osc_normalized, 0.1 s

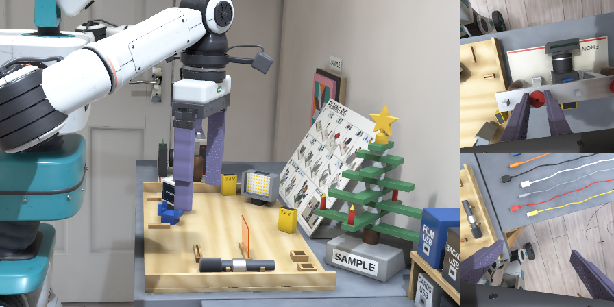R 329 -389 253, 0 0 -100, -42 -91 0, 128. L 418 479 168, 0 0 -100, 3 100 0, 27. Base. Camera 219 -1315 535, 16 96 -24, 99 -15 5

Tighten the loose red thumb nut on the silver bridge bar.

[0.000, 0.000, 0.000, 0.000, 0.000, 0.000, -1.00, 0.000, 0.000, 0.000, 0.000, 0.000, 0.000, 0.33, 0.000, 0.000, 0.000]
